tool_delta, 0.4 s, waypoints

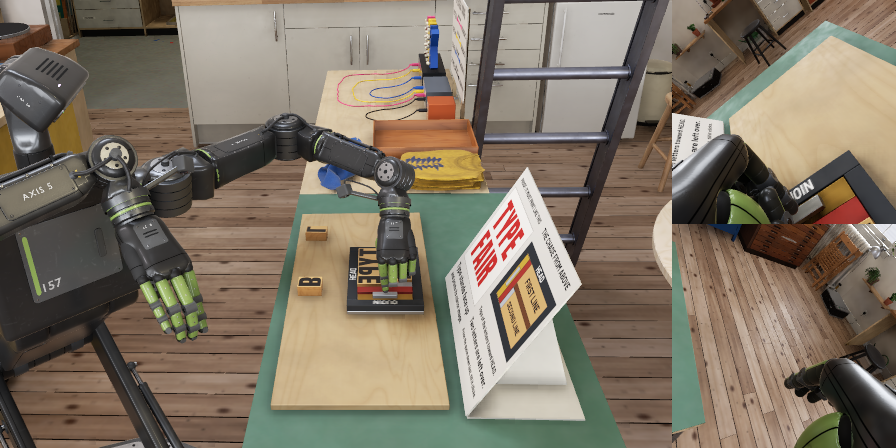R -243 562 811, 0 100 0, 65 0 -76, 96, tips 15 -12 123, 21 106 124, 4 106 125, -13 107 122, -28 104 102. L 77 766 1166, -2 100 0, 4 0 100, 0, tips 21 -44 81, 17 -49 125, 6 -44 74, -10 -40 66, -22 -39 60. Base. Camera 828, -1 47 88, 100 3 0

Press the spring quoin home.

R501500500500500500500t500500500 L503500472500500500500t500500500i500501500m500500500r500500500l500500500 B500500500
